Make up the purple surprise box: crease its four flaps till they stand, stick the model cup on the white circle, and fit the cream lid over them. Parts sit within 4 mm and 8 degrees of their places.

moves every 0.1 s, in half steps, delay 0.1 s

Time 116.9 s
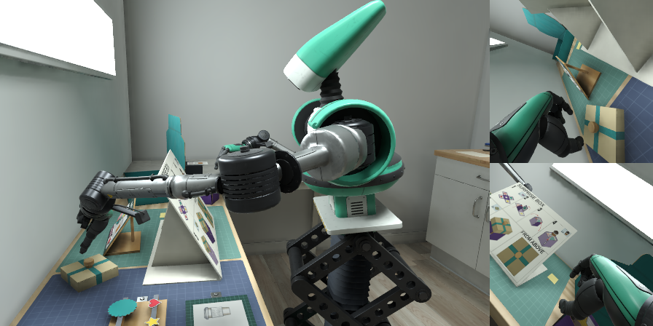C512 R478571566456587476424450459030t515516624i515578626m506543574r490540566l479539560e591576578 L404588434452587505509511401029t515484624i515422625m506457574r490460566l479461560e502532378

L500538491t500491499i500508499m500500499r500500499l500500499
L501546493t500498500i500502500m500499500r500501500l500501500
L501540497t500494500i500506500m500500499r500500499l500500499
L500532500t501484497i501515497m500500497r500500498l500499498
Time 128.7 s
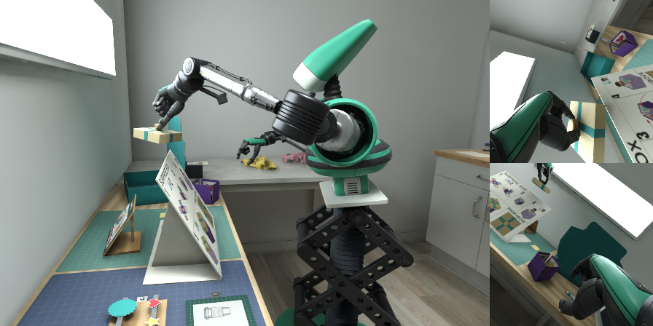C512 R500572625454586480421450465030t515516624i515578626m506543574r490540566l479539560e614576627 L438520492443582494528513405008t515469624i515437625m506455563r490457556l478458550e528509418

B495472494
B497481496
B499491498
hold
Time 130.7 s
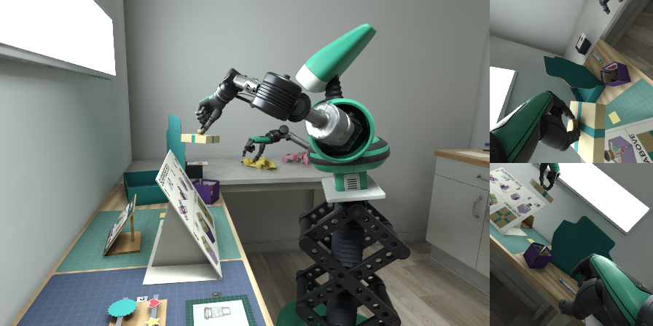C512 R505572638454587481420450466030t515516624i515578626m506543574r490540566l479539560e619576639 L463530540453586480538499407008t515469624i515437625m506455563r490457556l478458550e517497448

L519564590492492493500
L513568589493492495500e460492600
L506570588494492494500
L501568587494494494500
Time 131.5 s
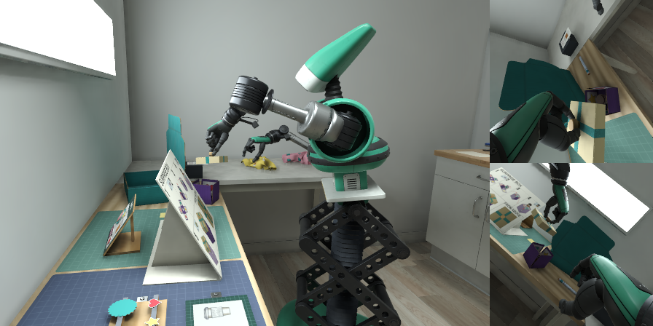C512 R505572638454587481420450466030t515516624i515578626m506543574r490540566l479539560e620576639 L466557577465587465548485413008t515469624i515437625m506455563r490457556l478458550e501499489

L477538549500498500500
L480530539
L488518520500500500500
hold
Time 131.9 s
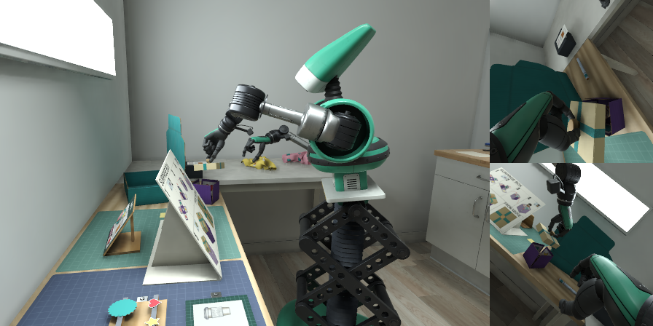C512 R505572638454587481420450466030t515516624i515578626m506543574r490540566l479539560e619576639 L462566588466587464549483414008t515469624i515437625m506455563r490457556l478458550e501504502

L497498499
hold
hold
hold
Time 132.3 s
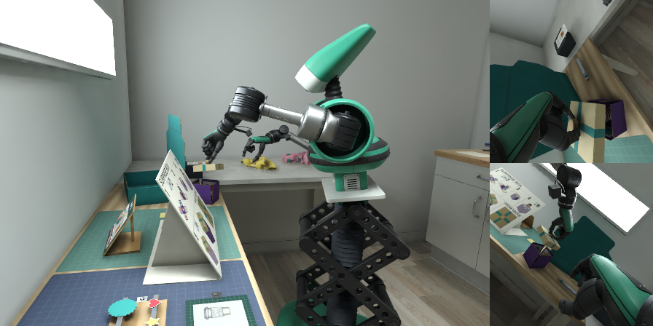C512 R505572638454587481420450466030t515516624i515578626m506543574r490540566l479539560e619576639 L461566588466587464549483414008t515469624i515437625m506455563r490457556l478458550e501505503

hold
L490514510
L478528522
L476540523
L482542517
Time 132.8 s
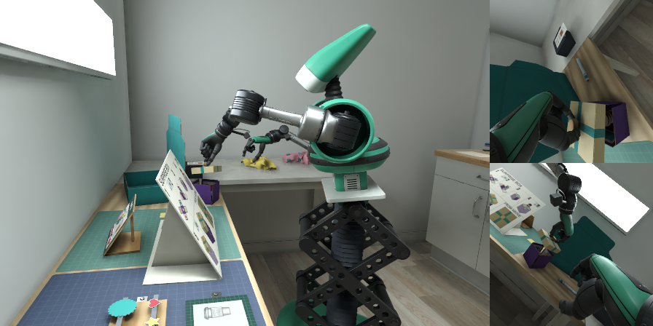C512 R505571638454587481420450466030t515516624i515578626m506543574r490540566l479539560e619576639 L458570591467587463549483414008t515469624i515437625m506455563r490457556l478458550e501507506

L492540507503500501500
L500532500e498510505
L507520492
L511508487
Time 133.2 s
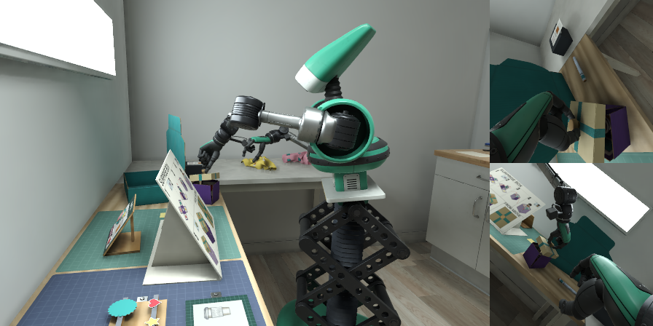C512 R505572638454587481420450466030t515516624i515578626m506543574r490540566l479539560e619576639 L457578593467587464549483414008t515469624i515437625m506455563r490457556l478458550e501512509

L513502483503500501500
L513500481507500505500
L511502482514500508500
L509506483520500512500
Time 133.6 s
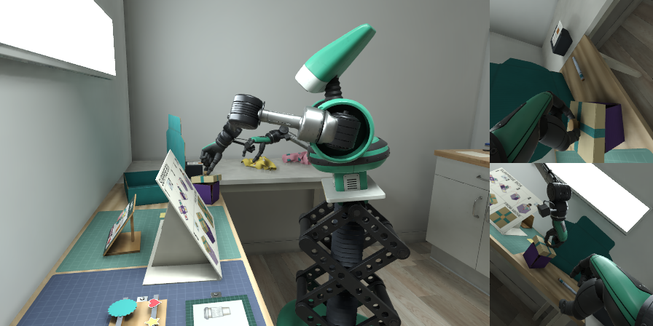C512 R505572638454587481420450466030t515516624i515578626m506543574r490540566l479539560e619576639 L459579589464588467549488414008t515469624i515437625m506455563r490457556l478458550e500510504

L507512487523500512500
L507514492522500511500
L503516498
L499514503504500503500
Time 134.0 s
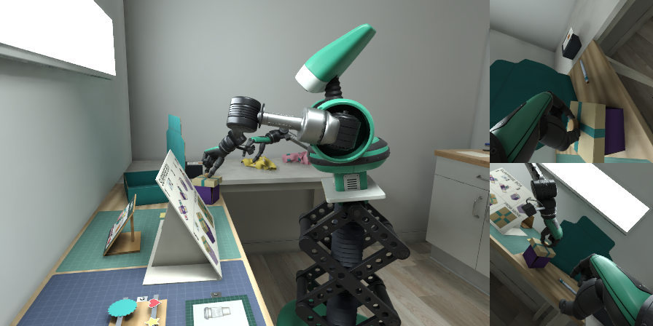C512 R505572638454587481420450466030t515516624i515578626m506543574r490540566l479539560e619576639 L460581587458588480550504413008t515469624i515437625m506455563r490457556l478458550e498512496

L499510503
hold
hold
hold
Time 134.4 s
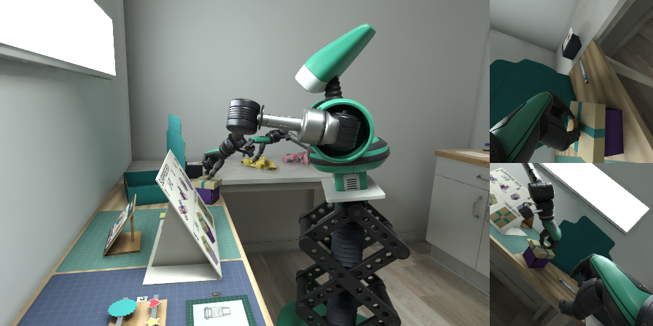C512 R505572638454587481420450466030t515516624i515578626m506543574r490540566l479539560e619576639 L460583588457588481550506414008t515469624i515437625m506455563r490457556l478458550e498514496

L496502500
L494508501
L496510500
L497510499
L498508501
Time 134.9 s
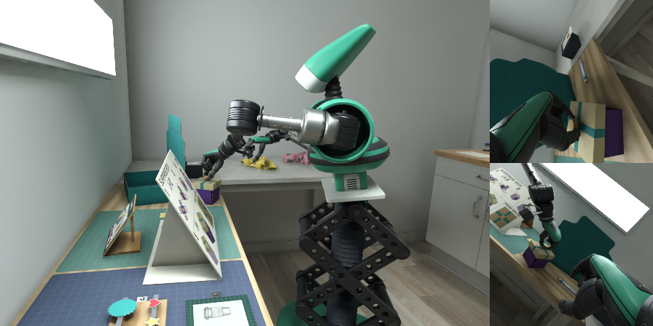C512 R505572638454587481420450466030t515516624i515578626m506543574r490540566l479539560e619576639 L459585588457588481550506414008t515469624i515437625m506455563r490457556l478458550e498515496

L500508500
L500508500
hold
L499508498
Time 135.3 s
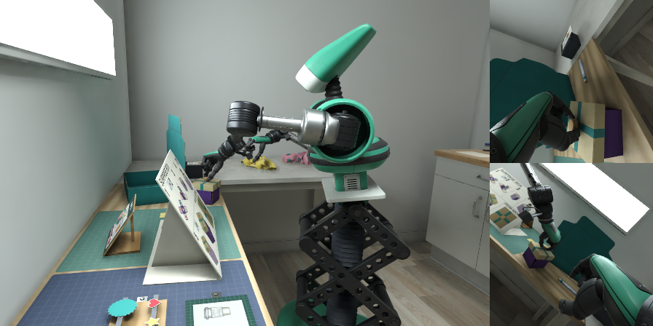C512 R506571638454587481420450466030t515516624i515578626m506543574r490540566l479539560e619576639 L459586588456588481550506414008t514469624i515437625m506455563r490457556l478458550e498516496

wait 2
Lt503483495i503516495
Lt502485495i502515495
L499506498t502486496i502514496
L499504498t502487496i502513496e501494502
L499502498
L501500497i502512496
L499498498t502488497
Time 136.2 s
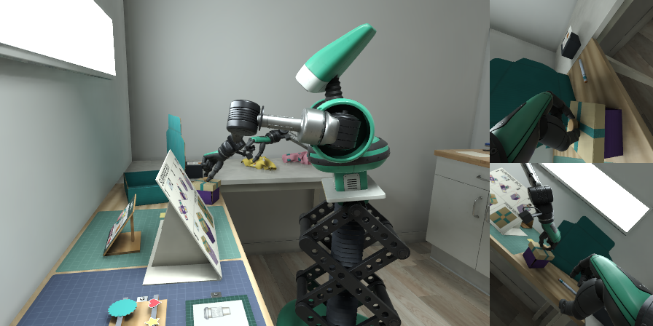C512 R505571638454587481420450466030t515516624i515578626m506543574r490540566l479539560e619576639 L459586588457588481550506414008t515469624i515437625m506455563r490457556l478458550e498515497

L500494500
L500492500i502512497
L502490499i502511497
hold
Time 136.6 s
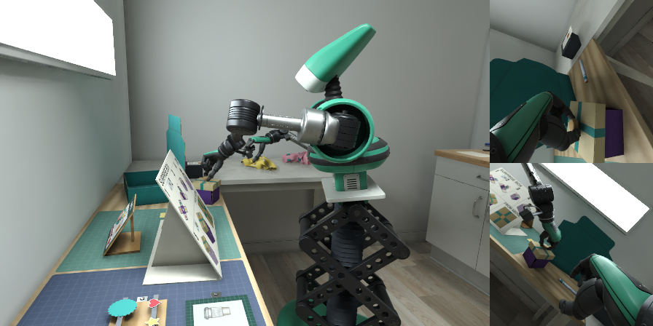C512 R505572638454587481420450466030t515516624i515578626m506543574r490540566l479539560e619576639 L459585588457588481550506414009t515469624i515436625m506455563r490457556l478458550e498514496

hold
L500500500
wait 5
L501500502
hold
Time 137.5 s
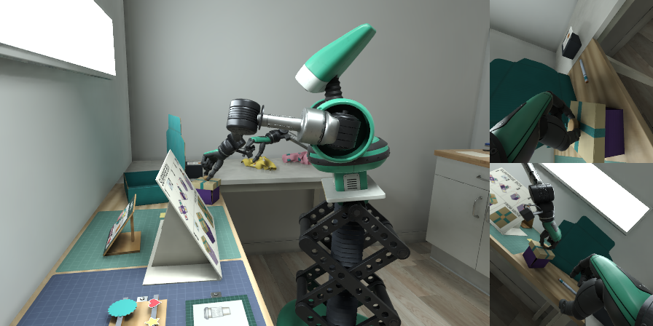C512 R505572638454587481420450466030t515516624i515578626m506543574r490540566l479539560e619576639 L459584588457588481550506414008t515469624i516436625m506455563r490457556l478458550e498514496

hold
hold
L500484500t501485495i502515495
L500470500t501484495
L500454500i502516495
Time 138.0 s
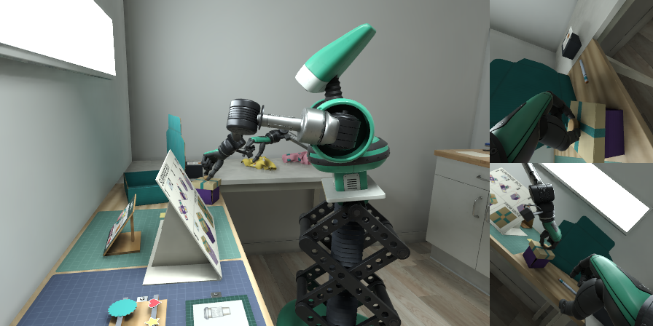C512 R505572638454587481420450466030t515516624i515578626m506543574r490540566l479539560e619576639 L459584588457588481550506414008t515469624i516436625m506455563r490457556l478458550e498514496

L502448499496500497500
L502442499487500493500e509460511
L503444501478500489500e512456525
L504448503474500487500
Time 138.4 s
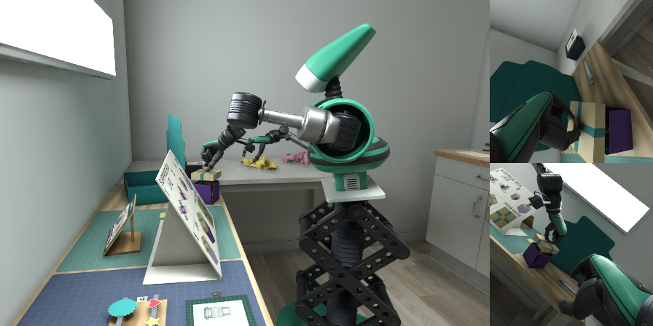C512 R505571638454587481420450466030t515516624i515578626m506543574r490540566l479539560e619576639 L459573588459588478550502413008t515469624i515437625m506455563r490457556l478458550e499508496

L505458502476500486500
L503472501485500490500
L502490499494500497500
hold
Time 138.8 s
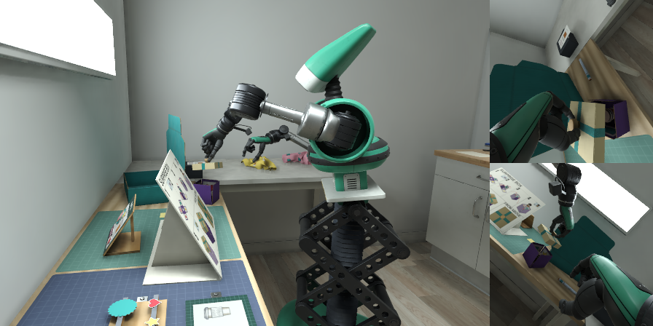C512 R505572638454587481420450467030t515516624i515578626m506543574r490540566l479539560e620576639 L461564588466587465549484414008t515469624i515437625m506455563r490457556l478458550e501503502

hold
hold
L492518511
L486540520
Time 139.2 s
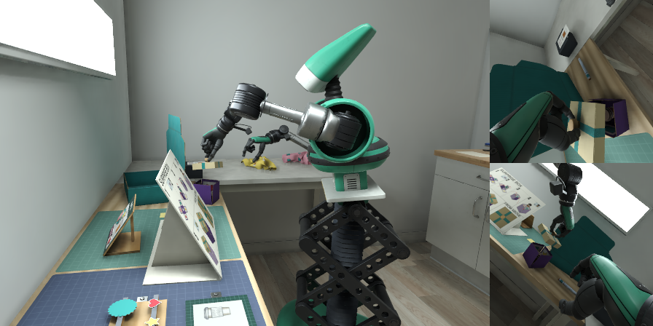C512 R505572638454587481420450466030t515516624i515578626m506543574r490540566l479539560e619576639 L461564588466587464549484414008t515469624i515437625m506455563r490457555l478458550e501502502

L484552521
L487550514
L492546507e499520514
L499538503e499514507
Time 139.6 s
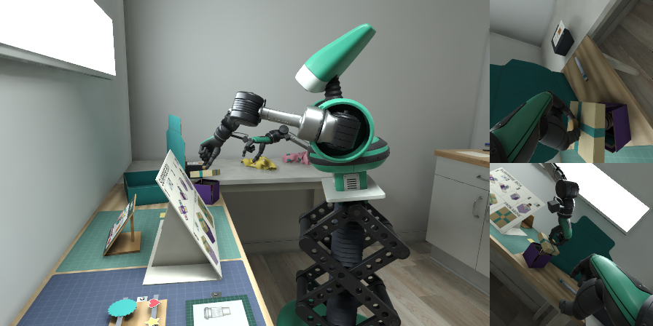C512 R505572638454587481420450466030t515516624i515578626m506543574r490540566l479539560e619576639 L457575591466587464549483414008t515469624i515437625m506455563r490457555l478458550e501508507

L503520496502500499500e498506501
L506508490
L507500484504500503500
L509500483507500505500
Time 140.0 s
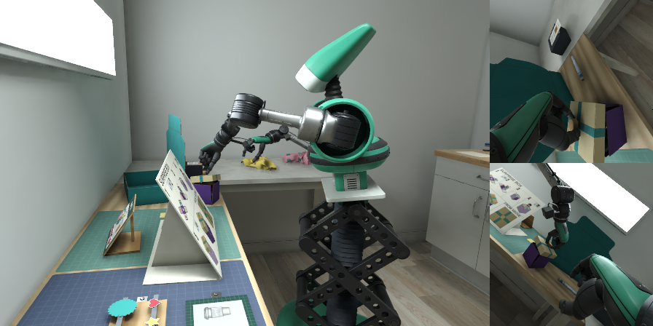C512 R505572638454587481420450466030t515516624i515578626m506543574r490540566l479539560e619576639 L458579590467587464549484414008t515469624i515437625m506455563r490457556l478458550e501510507

L507504484514500508500
L508508486520500512500
L507512487523502512500
L506512490522502511500
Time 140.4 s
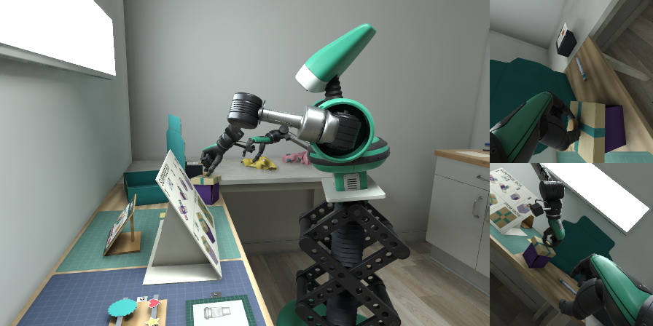C512 R505572638454587481420450466030t515516624i515578626m506543574r490540566l479539560e619576639 L460580588460588474550497413008t515469624i515437625m506455563r490457556l478458550e499509500

L503514496513500507500
L501514502
L499510503
hold
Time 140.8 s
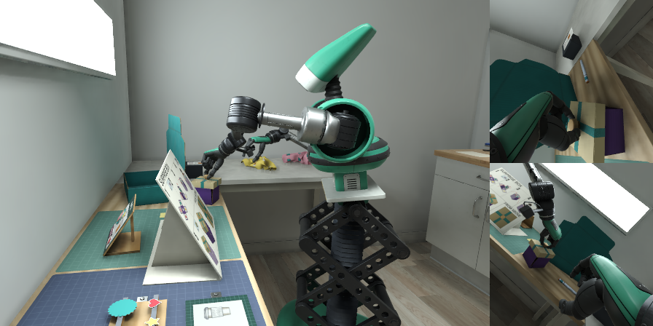C512 R505572638454587481420450466030t515516624i515578626m506543574r490540566l479539560e619576639 L460583587457588481549506413008t515469624i515437625m506455563r490457556l478458550e498512496

hold
hold
L497502499
L496508500
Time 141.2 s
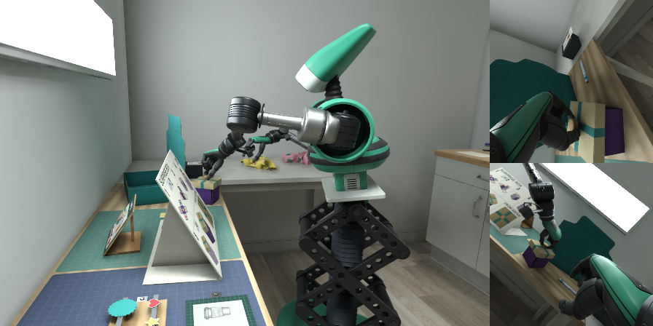C512 R505572638454587481420450466030t515516624i515578626m506543574r490540566l479539560e620576639 L460583587457588481549506413008t515469624i515437625m506455563r490457556l478458550e498513496

L497510499
L500510500
L500508500
L500508500
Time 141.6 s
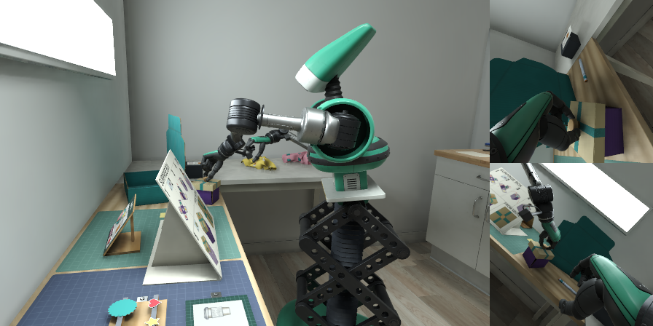C512 R505572638454587481420450466030t515516624i515578626m506543574r490540566l479539560e620576639 L459585587457588481549506413008t515469624i515437625m506455563r490457556l478458550e498514496

L500506500
L500506500
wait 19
L500504500t501492498i501508498
L500500500t501500500i500501500
Lt500501500i500499500
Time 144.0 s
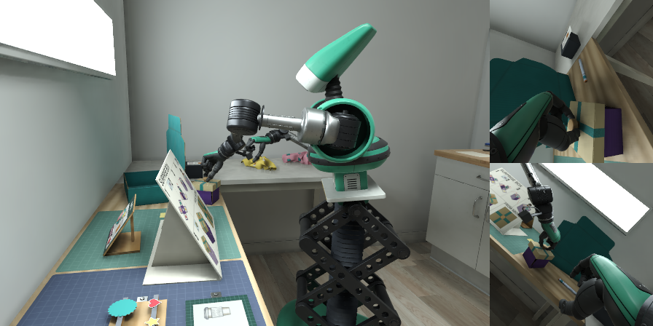C512 R505571638454587481420450466030t515516624i515578626m506543574r490540566l479539560e620576639 L459586587456588481550506413008t514469624i515436625m506455563r490457556l478458550e498514496

L500500500t500501500i500499500e501492502
L500498500t500502500i500498500
L500492500t500503500i500497500
L500474500t500509500i500492500m500502503r500502504l500501503
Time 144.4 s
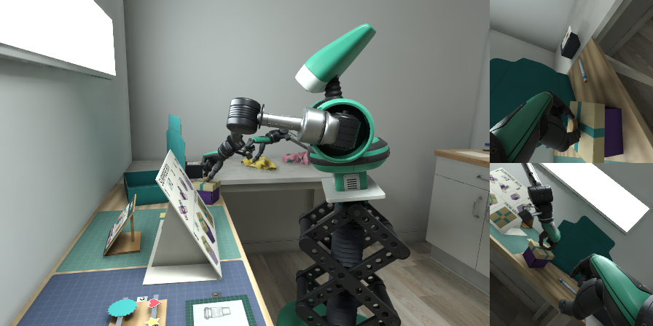C512 R505572638454587481420450466030t515516624i515578626m506543574r490540566l479539560e619576639 L459586587457588481549506413012t514471624i515434625m506455563r490457555l478458550e498513497

L503456498t500509500i500492500m500502507
L521444488503500501500i500494500m500501509r500502507l501502506
L541444475508498502500r500500504l501501503
L565448461511496503500m500499504r500500504l501502503e507466448
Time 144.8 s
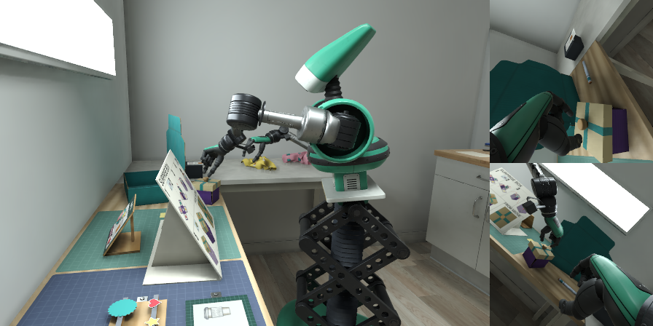C512 R505572638454587481420450466030t515516624i515578626m506543574r490540566l479539560e619576639 L461578587456588482549506413024t514480624i515426625m506457569r490459560l478460554e499509494

L583458451514496504500t501501500r500500502l501501503e510470444
L589462450514496504500m500500502r500500502e510476441
L585464452514496504500r500500502l500500502e511482446
L578466456513496502500
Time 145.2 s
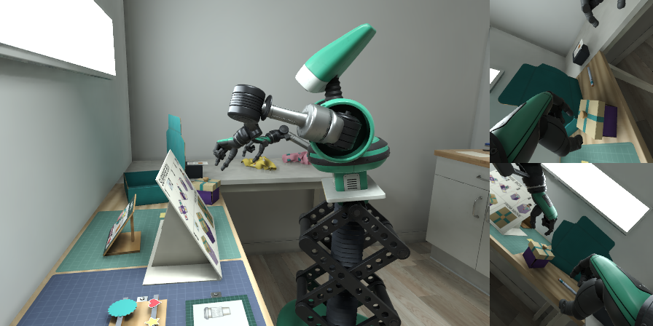C512 R505571638454587481420450466030t515516624i515578626m506543574r490540566l479539560e619576639 L476568578454588489551516416026t515481624i515425625m506456573r490459564l479461558e500504482

L568474462510496501500r500501501
L540484477
L514494492
L502500499500500500500
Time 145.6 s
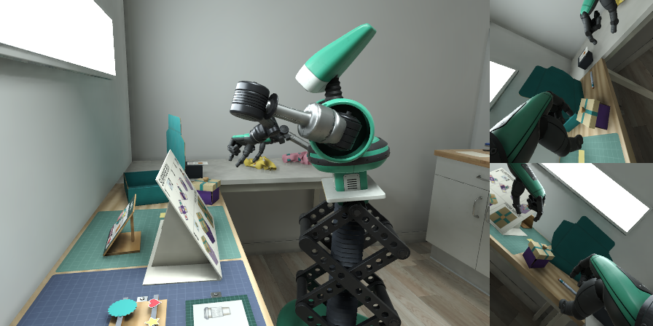C512 R505571638454587481420450466030t515516624i515578626m506543574r490540566l479539560e619576639 L490562571452588495552524418026t515482624i515425625m506457574r490460566l479461559e502502474

hold
L500500500
hold
hold
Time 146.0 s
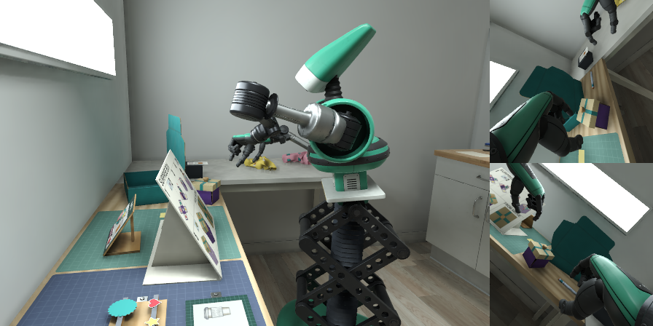C512 R505572638454587481420450466030t515516624i515578626m506543574r490540566l479539560e619576639 L490562571452588495552524418026t515482624i515425625m506457574r490460566l479461559e502502474

hold
hold
hold
hold
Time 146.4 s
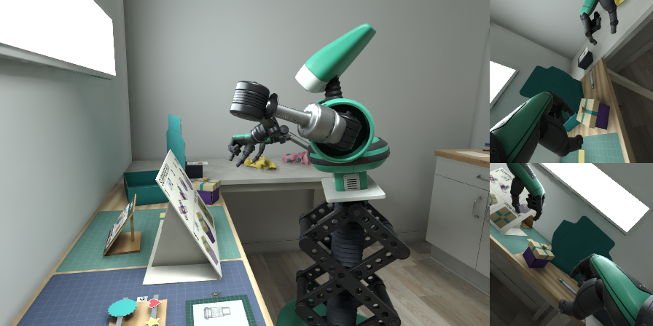C512 R505572638454587481420450466030t515516624i515578626m506543574r490540566l479539560e619576639 L490562571452588495552524418026t515482624i515425625m506457574r490460566l479461559e502502474

hold
hold
hold
hold
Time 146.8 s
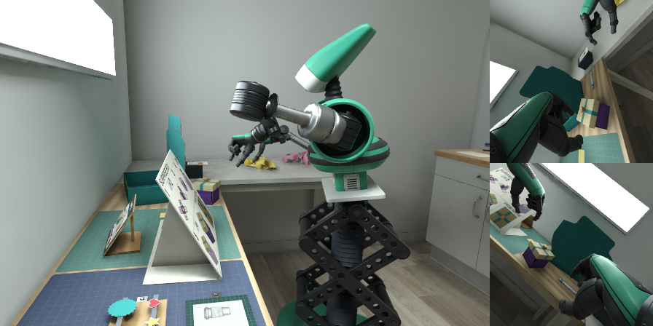C512 R505572638454587481420450466030t515516624i515578626m506543574r490540566l479539560e619576639 L490562571452588495552524418026t515482624i515425625m506457574r490460566l479461559e502502474

done
